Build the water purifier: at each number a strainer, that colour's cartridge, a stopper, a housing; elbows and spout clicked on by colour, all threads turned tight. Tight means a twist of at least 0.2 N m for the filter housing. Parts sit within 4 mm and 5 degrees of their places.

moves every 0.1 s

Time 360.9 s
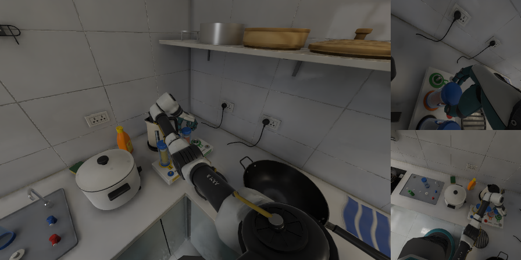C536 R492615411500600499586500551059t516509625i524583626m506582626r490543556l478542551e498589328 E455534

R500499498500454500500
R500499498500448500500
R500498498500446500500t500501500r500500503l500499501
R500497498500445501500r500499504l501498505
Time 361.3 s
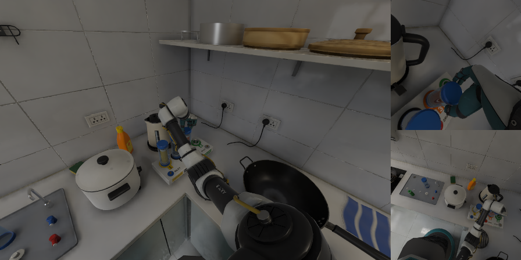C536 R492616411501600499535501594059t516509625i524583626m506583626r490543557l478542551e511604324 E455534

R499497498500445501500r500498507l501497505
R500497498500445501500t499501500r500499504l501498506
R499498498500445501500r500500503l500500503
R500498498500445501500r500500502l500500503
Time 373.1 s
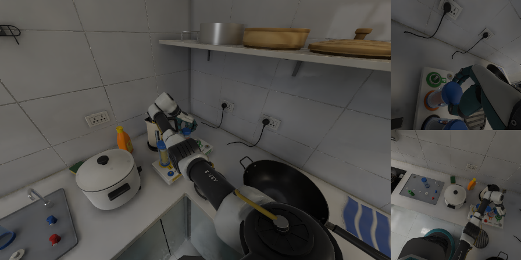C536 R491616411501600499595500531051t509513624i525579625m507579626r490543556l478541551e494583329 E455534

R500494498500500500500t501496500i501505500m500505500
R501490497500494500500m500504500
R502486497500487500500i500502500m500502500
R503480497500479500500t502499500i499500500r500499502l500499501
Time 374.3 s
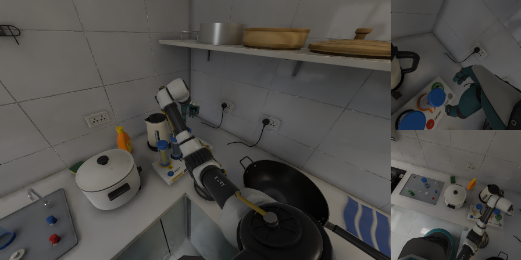C536 R494595411500600500542500591059t514510624i524583625m507584625r490539565l479539559e509594330 E455534

R504473498500470500500
R503473498500470500500
R503473498500471500500
R504473498500471500500
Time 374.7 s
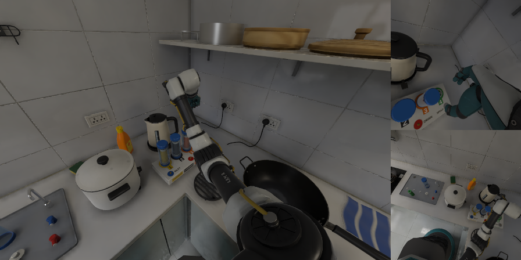C536 R495585411501600500503500600059t515510624i524583625m507584625r490540566l479539560e517591333 E455534

R504474498500472501500
R503477498500476501500
R502483498500481501500
R501489498
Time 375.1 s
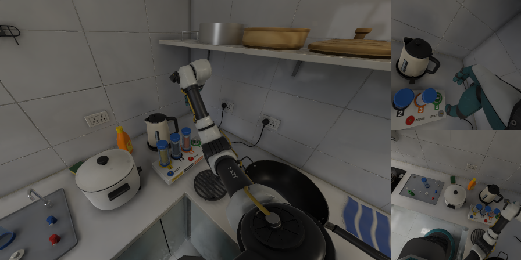C536 R496577411500600500471500596059t515510624i524583625m507584625r490540566l479539560e523586336 E455534

R500495498501496500500
hold
R500499499500500500500
hold
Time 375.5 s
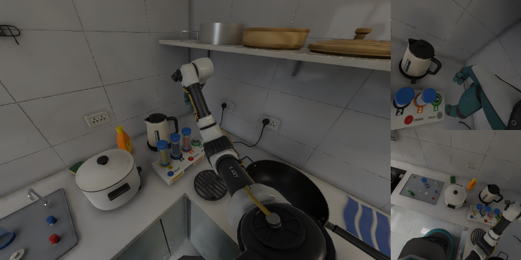C536 R496577411500600500467500595059t515510624i524583625m507584625r490540566l479539560e524585337 E455534

hold
R500498498
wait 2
R499499498
hold
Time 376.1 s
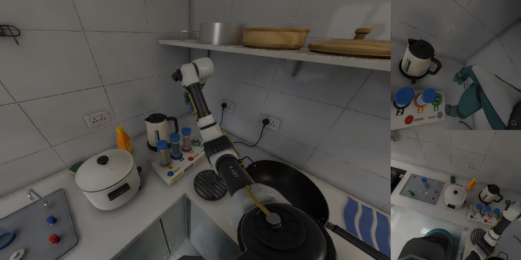C536 R496577411500600500468500595059t515510624i524583625m507584625r490540566l479539560e524585337 E455534

hold
hold
hold
B502502505
B504506513
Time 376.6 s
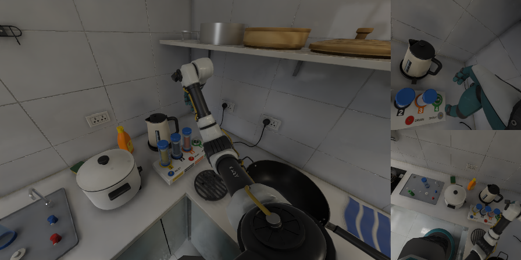C536 R496577411500600500468500595059t515510624i524583625m507584625r490540566l479539560e524585337 E455534

R498498498 B507510523
B511514533
B514518542
B516521550
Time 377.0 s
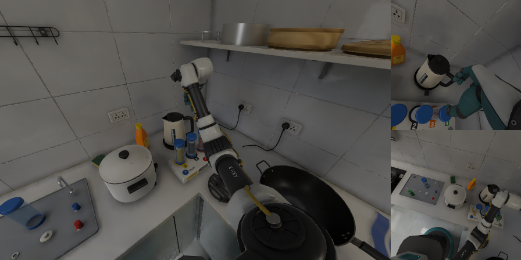C536 R496577411500600500468500595059t515510624i524583625m507584625r490540566l479539560e526585336 E455534

B518524557
B521528565
B522531571
B523533576
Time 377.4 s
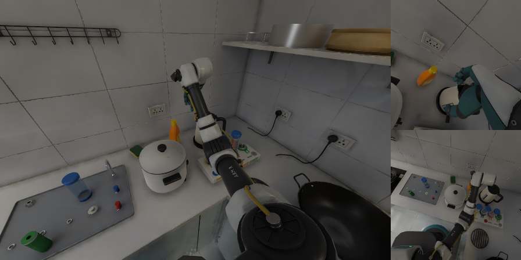C536 R496577411500600500468500595059t515510624i524583625m507584625r490540566l479539560e528585336 E455534

B524534579
B525536582
B526537584
B526537585
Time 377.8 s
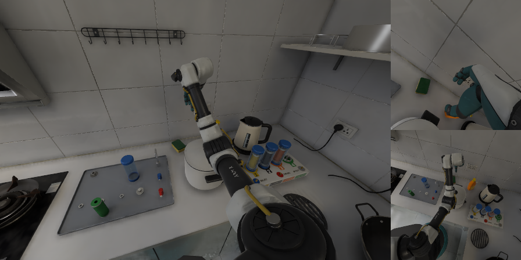C536 R496577411500600500468500595059t515510624i524583625m507584625r490540566l479539560e529585336 E455534

B525536584
B524535581
B524535580
B523532574
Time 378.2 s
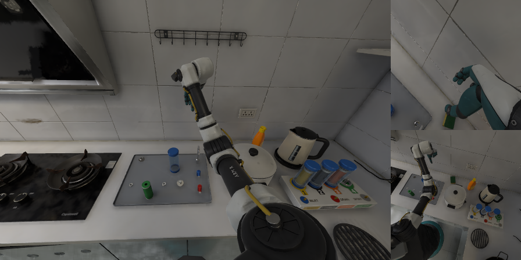C536 R497577410500600500468500595059t515510624i524583625m507584625r490540566l479539560e530585336 E455534

B522530570
B520527563
B517524556
B515521549
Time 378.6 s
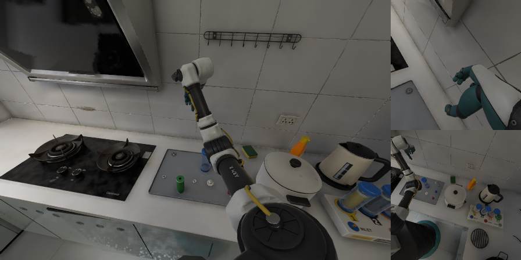C536 R497577411500600500468501595059t515510624i524583625m507584625r490540566l479539560e528585336 E455534

B513517540
B510513531
B507508521
B504504511
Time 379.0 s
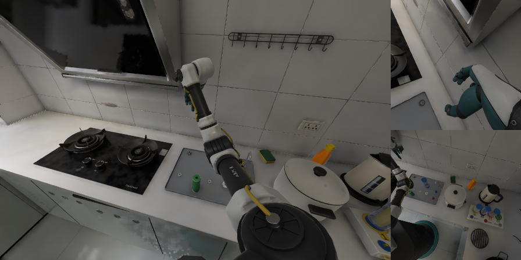C536 R497577411500600500468500595059t515510624i524583625m507584625r490540566l479539560e526585337 E455534

hold
hold
hold
hold
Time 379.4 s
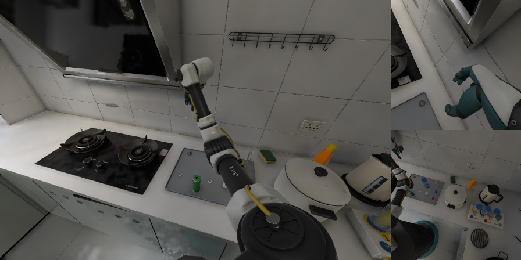C536 R496577411500600500468500595059t515510624i524583625m507584625r490540566l479539560e524585337 E455534

hold
hold
hold
hold
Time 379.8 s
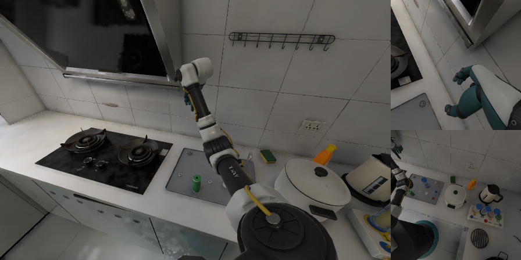C536 R496577411500600500468500595059t515510624i524583625m507584625r490540566l479539560e524585337 E455534

R500510498t500506500i500494500m499494500
R500524498t500513500i500488500m499488500
R499541498i500488500m500488500
R500549499t500511500i500488500m500488500
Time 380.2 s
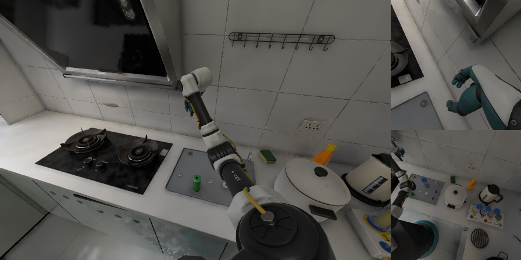C536 R496588411500600500468500595036t515521624i524572625m506572626r490540566l479539560e528591335 E455534

R500555499t500507500i500495500m500494500
R500555499t500502500i500496500m500495500
R499555498t500502500i500498500
R499555498t500502499i500497499m500497499l500500499
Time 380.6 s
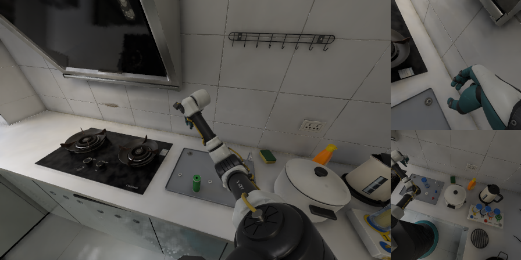C536 R496610411500600500468500595026t515526624i524567625m506566626r490540566l479539560e536601329 E455534

R500556498t500502500i500499500m500499500l501500500
R500556499t500506499i499497499m500497499l500500499
R500556499t500498500i500501500m500501500l501500500
R500556499t500499500i500501500
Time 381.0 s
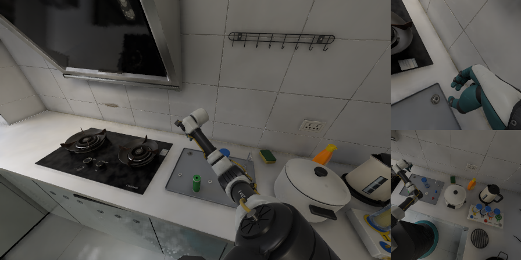C536 R496632411500600499468501595022t515528624i523565625m506565625r490540566l479539559e539610322 E455534

R500555499501499500500t500498501
R500553499
R500544499
R500533498
